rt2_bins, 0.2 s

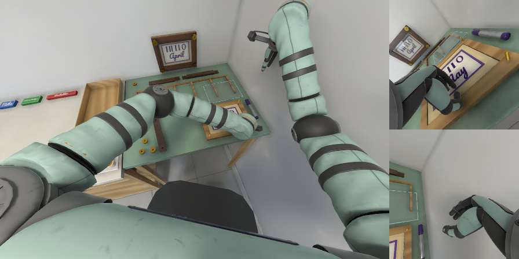R 644 -174 248, 0 1 -100, 90 -43 0, 25, tips 13 20 104, 18 58 105, 4 58 105. L 478 -84 17, 3 -6 -100, -92 -40 -1, 4, tips 14 -26 90, 15 -48 91, 5 -37 59. Base. Head 10 53. Camera 120 12 571, 50 11 -86, 18 -98 -2

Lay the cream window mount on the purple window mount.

0 128 128 128 128 128 128 175 128 128 128 128 128 128 128 128 128 128 128 127 132 132 128 248 128 127 127 128 128 128 128 128 128 128 128 128 128 128
